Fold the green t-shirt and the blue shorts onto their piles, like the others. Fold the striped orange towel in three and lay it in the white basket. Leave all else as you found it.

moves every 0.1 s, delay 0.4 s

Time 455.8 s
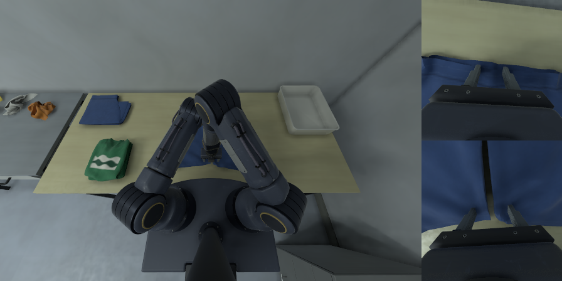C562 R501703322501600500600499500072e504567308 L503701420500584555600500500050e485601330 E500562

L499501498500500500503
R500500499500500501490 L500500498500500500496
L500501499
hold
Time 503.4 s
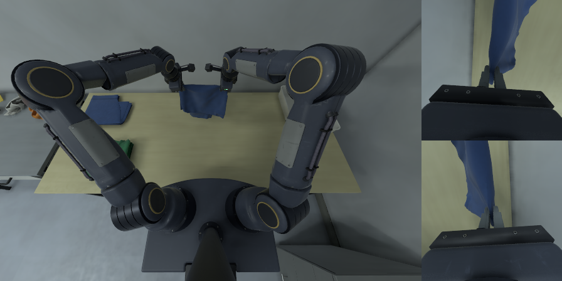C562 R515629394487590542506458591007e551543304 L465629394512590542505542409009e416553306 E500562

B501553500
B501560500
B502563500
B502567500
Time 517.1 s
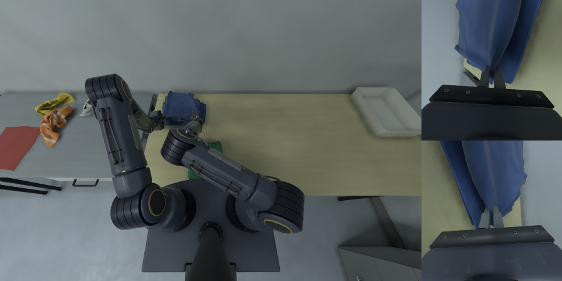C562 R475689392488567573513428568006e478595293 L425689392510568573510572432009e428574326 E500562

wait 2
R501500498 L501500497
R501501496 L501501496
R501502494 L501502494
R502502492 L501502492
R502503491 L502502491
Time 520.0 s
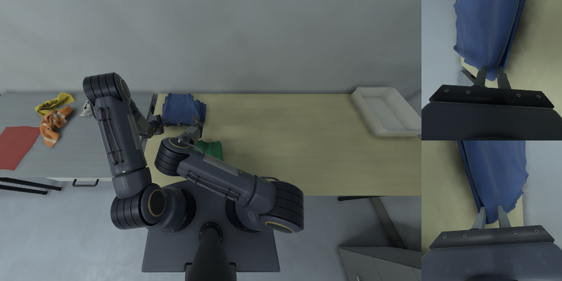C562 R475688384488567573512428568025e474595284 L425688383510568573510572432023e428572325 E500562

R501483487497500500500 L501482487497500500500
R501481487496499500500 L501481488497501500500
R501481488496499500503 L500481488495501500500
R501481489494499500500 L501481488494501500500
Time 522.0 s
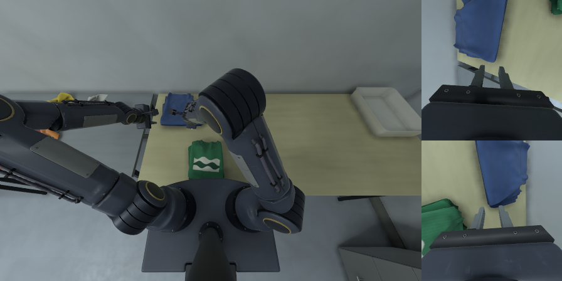C562 R475654364486585551509449586031e512546290 L425654364512585551507550414031e400549281 E500562

hold
hold
R502499498500500500503 L501499498500500500503
R509498497499501501500 L501498497499499499500
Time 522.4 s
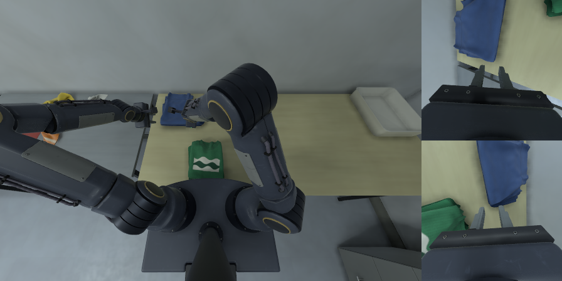C562 R475653364485585550509451587031e514545291 L425653363512586550507549413031e399549279 E500562

R519496496497503502504 L502496496497497498505
R531495495496505502500 L503494495496495498500
R540494493494506502500 L504493494494494497506
R543493492494506503500 L504493493494494497500
R544493493494506503504 L503493492494493497500
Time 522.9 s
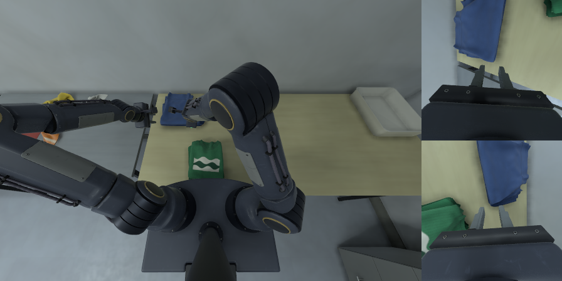C562 R477653363485586549510452587035e517543291 L425653363512586549508549413031e399549279 E500562

R544493493493506502500 L504493492494493497500
R543493492493507502500 L504493493493494497504
R543493492493507503500 L504493493493494497500
R543493492494507503504 L503492492494494497500
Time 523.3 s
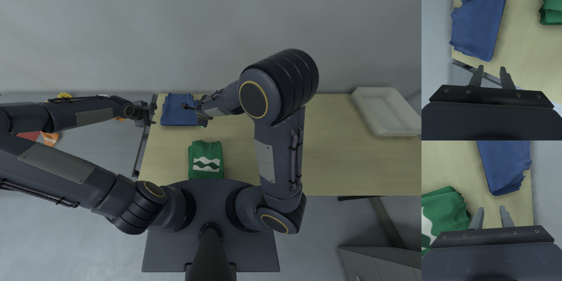C562 R493650361486589544519459589039e533538292 L426650360512589543518541410037e399548277 E500562

R544493493494506503500 L504492492494493497500
R544493493493506503500 L503492492494493497504
R544493493493507503500 L504493493494494496500
R543493492494507502503 L504493493494494496500
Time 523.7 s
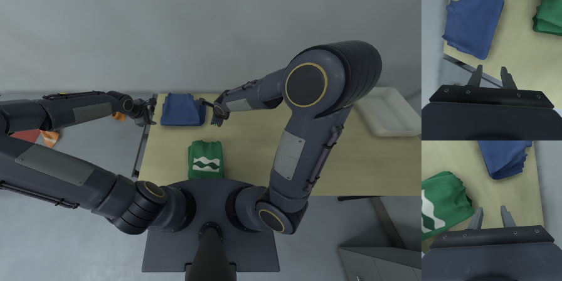C562 R511647358486592536529469590043e551535291 L427647358512593535528531409041e400547276 E500562

R542493492494506502500 L504493492493493497500
R541493493494506503500 L503492492494493497503
R543493493493507503500 L503493493494493497500
R541493493493506502503 L503493493494494497500
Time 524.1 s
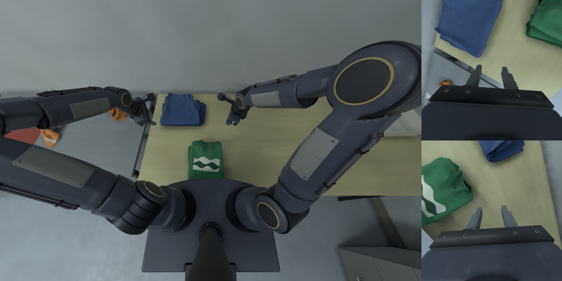C562 R529645355485595529539479590046e566535287 L428645355514595528538521410045e401546275 E500562

R535494494495505502500 L503494494495495497500
R525495496497504501500 L502495495496496498500
R514497497
R504499498499501500500
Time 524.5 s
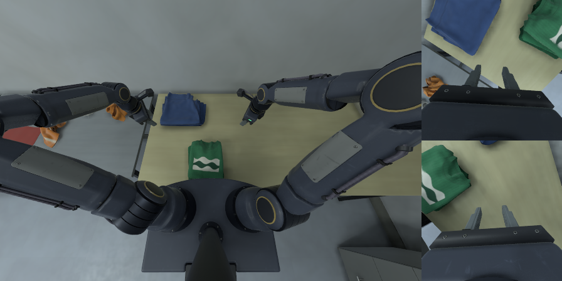C562 R547642352484596521548489587049e575535282 L430642352516596521548511413048e402545275 E500562

hold
hold
hold
hold
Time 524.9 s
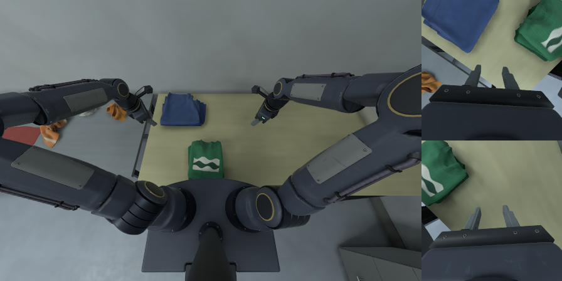C562 R555640351483597518552493585049e577535280 L430640351517597517552506415048e402545275 E500562

hold
L499500499
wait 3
B499500500
B492501500
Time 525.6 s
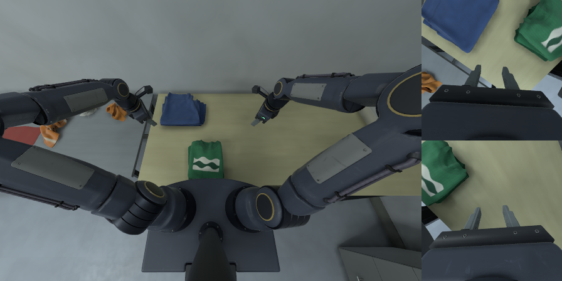C562 R555640351483597518552494585049e577535280 L430640351517597517552506415048e402545275 E500562

B479503500
B463506500
B451507500
B443508500
B441508500
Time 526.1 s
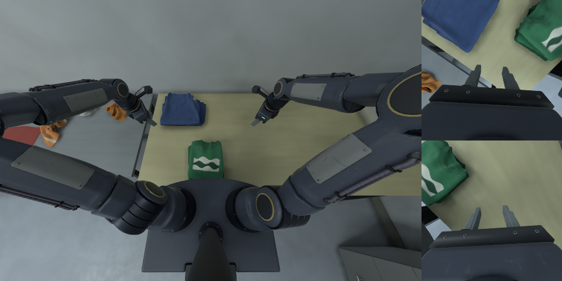C563 R555641350483597517552494585049e576535277 L430641350517597517552506415048e402545272 E500562

B443508499
B450507499
B462506500
B475504500
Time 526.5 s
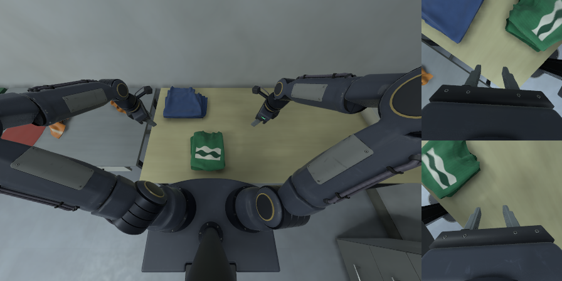C562 R555640350483597518552494585049e576535276 L430640350517597517552506415048e402545271 E500562

hold
B499503500
B501507500
B500513500
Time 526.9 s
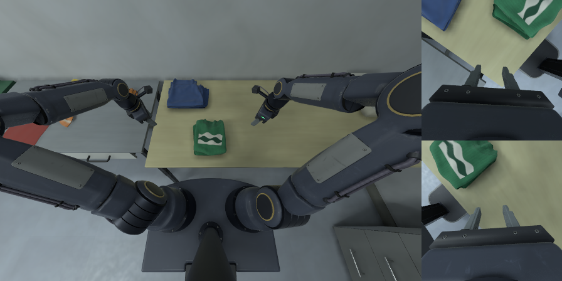C562 R555640351483597518552493585049e577535280 L430640351517597518552506415048e402545275 E500562

B500518500
B500523500
B500528500
B500531500
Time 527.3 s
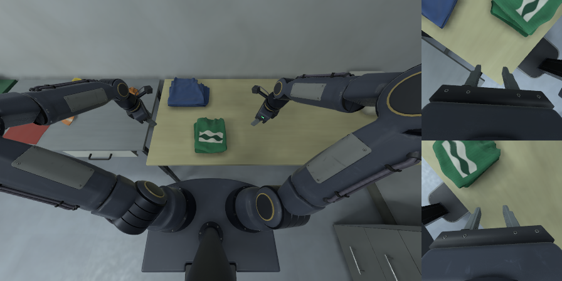C562 R555641351483597517552494585049e575535279 L430641351517597517552506415048e400545274 E500562

B501537500
B501541500
B500544500
B500548499
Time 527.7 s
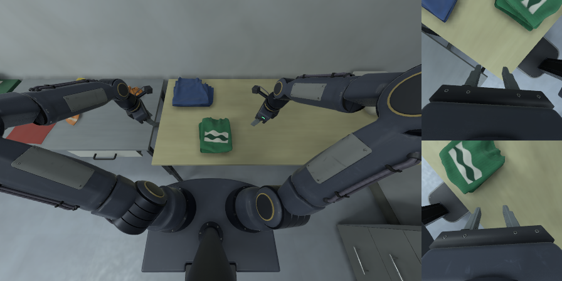C562 R555641351483597518552494585049e575535280 L430640351517597517552506415048e400545275 E500562

B500554499
B500557500
B500560500
B500563500
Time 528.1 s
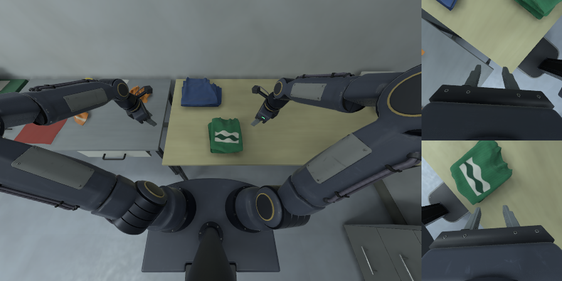C562 R555641351483597518552494585049e574535280 L430640351517597517552506415048e399545275 E500562

B500566500
B500569500
B500569499
B500572499
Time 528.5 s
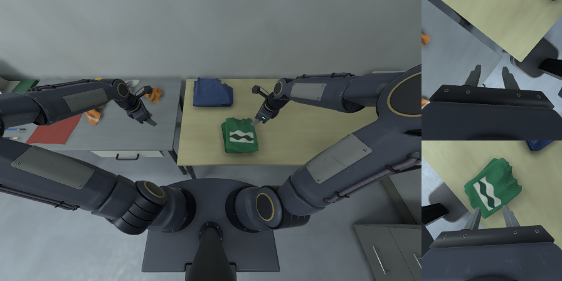C562 R555640351483597518552494585049e574535280 L430641351517597517552506415048e399545275 E500562

B500575500
B500576500
B500577499
B500578499
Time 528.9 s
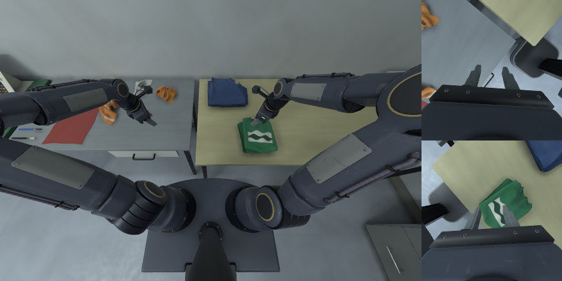C562 R555640351483597518552494585049e573535280 L430640351517597517552506415048e398545275 E500562

B500579500
B500578500
B500578500
B500577500
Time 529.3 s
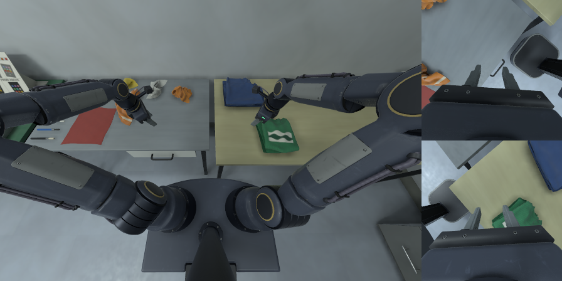C562 R555640351483597518552494585049e572535280 L430640351517597517552506415048e398545275 E500562

B500577499
B500575499
B500574500
B500573500
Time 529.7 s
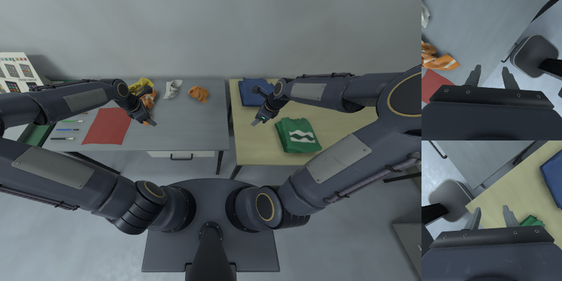C562 R555640351483597518552494585049e573535280 L430640351517597517552506415048e398545275 E500562

B500569500
B500569499
B500565500
B500561500
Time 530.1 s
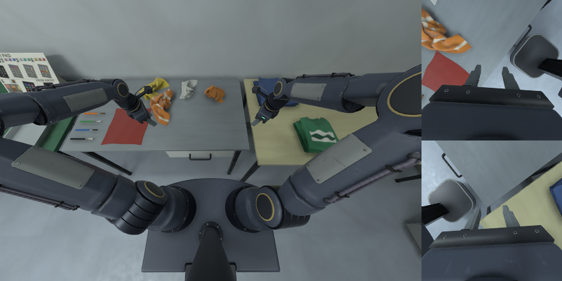C562 R555640351483597518552494585049e574535280 L430641351517597517552506415048e399545275 E500562

B500558500
B500554499
B500553499
B500549500
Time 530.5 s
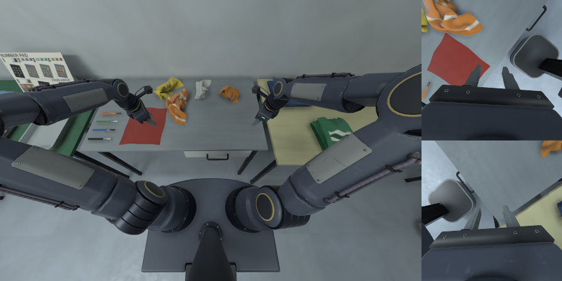C562 R555640351483597518552494585049e574535280 L430641351517597517552506415048e399545275 E500562

B500544500
B500539500
B500536500
B500530500
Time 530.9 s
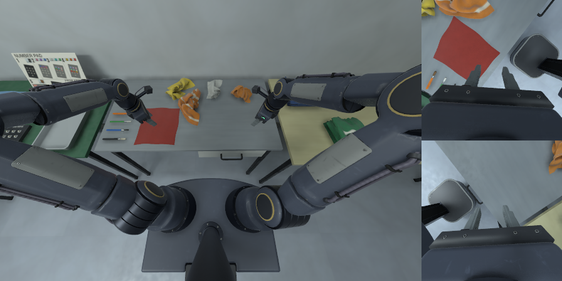C562 R555640351483597518552494585049e574535280 L430640351517597517552506415048e399545275 E500562

B500525500
B500521500
B500516500
B500511500
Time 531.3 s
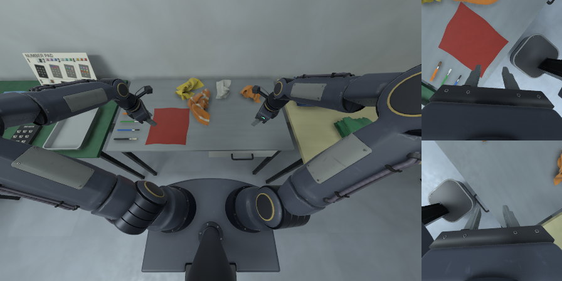C562 R556640351483597518552494585049e576535280 L430641351517597517552506415048e401545275 E500562

B500507500
hold
hold
hold
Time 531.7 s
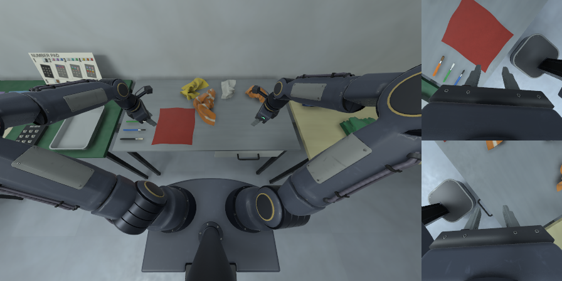C562 R555640351483597518552494585049e577535280 L430641351517597517552506415048e402545275 E500562

R494503503500503500500
R486508509500507501497
R478514515500511501500
R473518520500514501500
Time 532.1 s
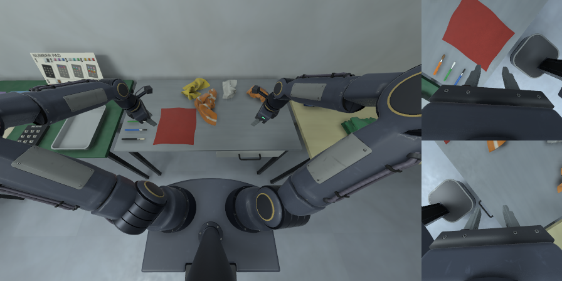C562 R555640351483597518552494585049e577535280 L430640351517597517552506415048e402545275 E500562

R470520521500516501500
R471520520500516501496
R471520519500516501500
R473520519500516501500
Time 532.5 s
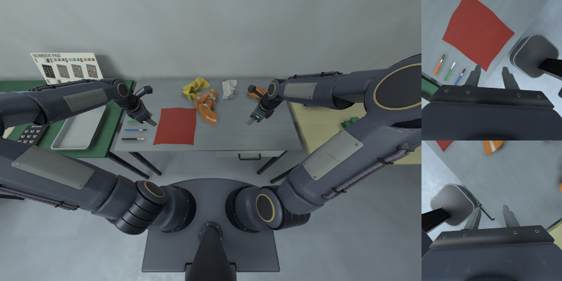C562 R549645356484597519562495578046e571537289 L430640351517597517552506415048e402545275 E500562

R474520519500517502500
R476520518500517502496
R477520517500516501500
R478520517500516501500
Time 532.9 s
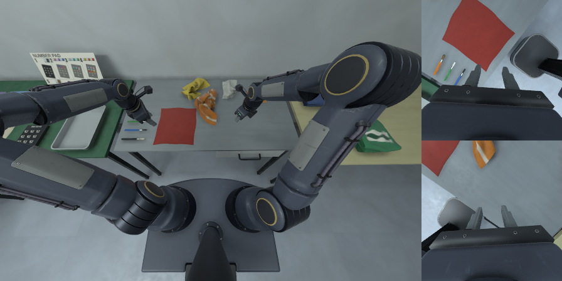C562 R536654365488597522579496562042e559541301 L430640351517597517552506415048e402545275 E500562

R477523518500516501500
R478525519500516501500
R477527519501516501500
R477527519501516501496
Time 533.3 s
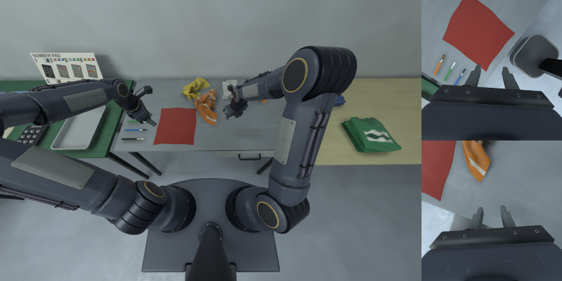C562 R526662373492597523591498541038e545548310 L430640351517597517552506415048e402545275 E500562

R478527518501516501500
R480528518501516501495
R482529517501516501500
R484527515500516500500
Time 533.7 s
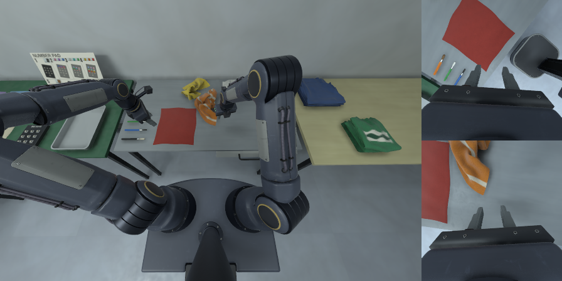C562 R516674381496597525598499519038e530559317 L430641351517597517552506415048e402545274 E500562

R488521511500513500500
R492516508501509501500
R497508504
hold
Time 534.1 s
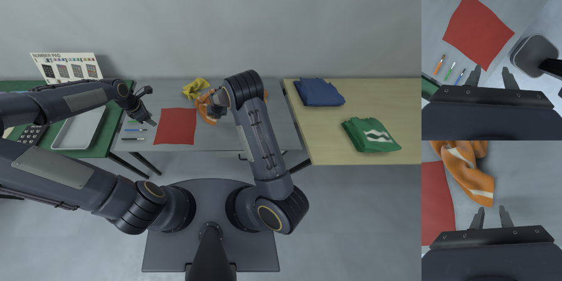C562 R508686389502597526600500495033e518574321 L430641351517597517552506415048e402545274 E500562

R501499499500500500500
hold
hold
R500503499500501500500
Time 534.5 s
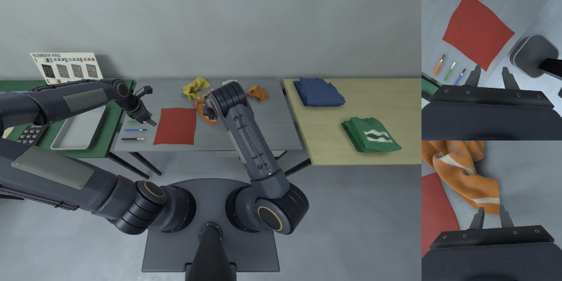C562 R505691392504597526599500484033e514579322 L430641351517597517552506415048e402545274 E500562

R500507500500502500500
R499511500500504500500
R499513501501505500500
R499516500
R500515500500502500500
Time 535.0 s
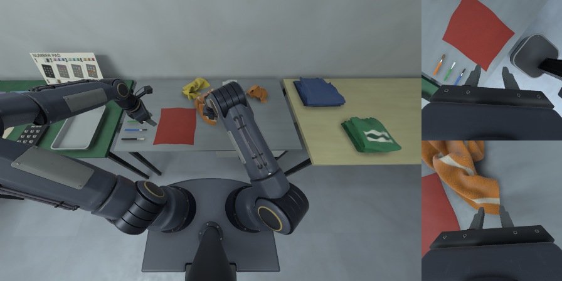C562 R505693392505597525598500483033e513581323 L430641351517597517552506415048e402545274 E500562

R500512500
R501509500
hold
R501501499501500501497
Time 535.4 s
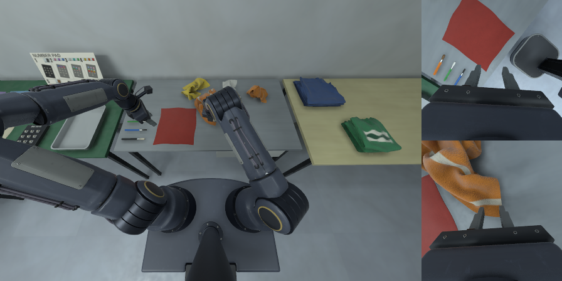C562 R504699392506597525597500478033e511586324 L430641351517597517552506415048e402545274 E500562

R501501499500500500496
R501501499500500500509
hold
hold
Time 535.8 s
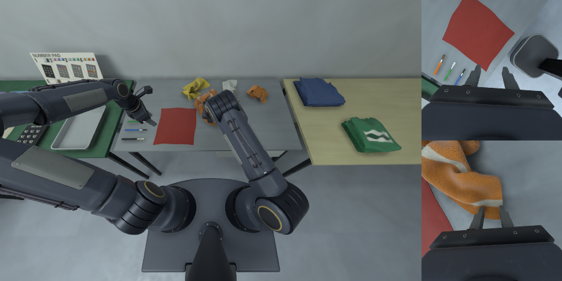C562 R504702393506597525597500477033e511588325 L430641351517597517552506415048e402545274 E500562

hold
hold
hold
hold
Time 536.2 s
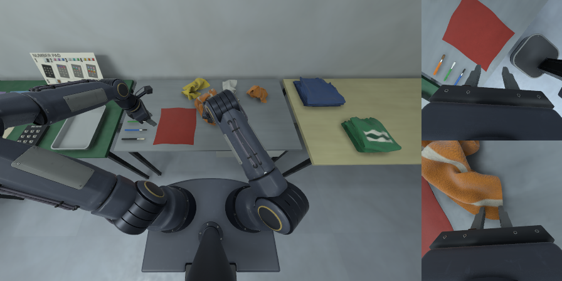C562 R504702393506597525597500477029e511588325 L430641351517597517552506415048e402545275 E500562

R501501499500500500494
R500501499
hold
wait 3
R501501499500500500493
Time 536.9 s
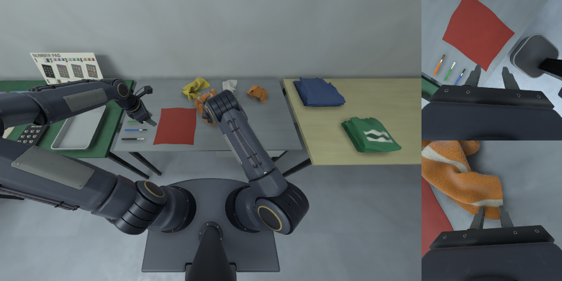C562 R504702393506596526597500477026e511588324 L430641351517597517552506415048e402545275 E500562

hold
hold
hold
R500501498500500500493
hold
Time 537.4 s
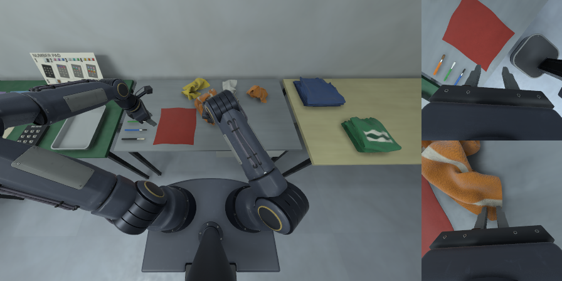C562 R504702393506596526597500477019e511588324 L430641351517597517552506415048e402545275 E500562

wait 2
R500501498499500500496
hold
R500502499500500501497
hold
